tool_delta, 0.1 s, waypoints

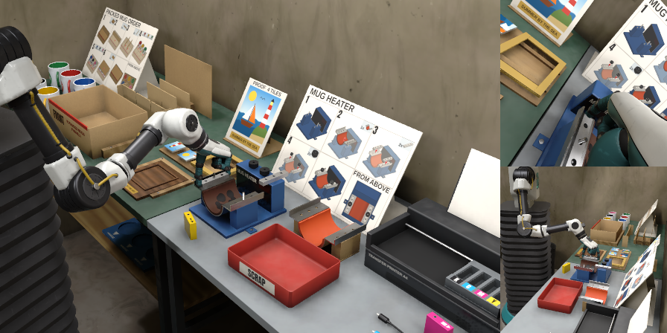R -101 858 1518, 0 100 0, 78 0 62, 59, tips 14 -3 124, 15 96 126, 6 45 63, -10 42 56, -22 42 51. Base. Camera 952, 0 48 88, 100 0 0

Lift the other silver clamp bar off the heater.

R500500485499500500485t501525501i501475500m500499501r500500500l500500500 B500501500
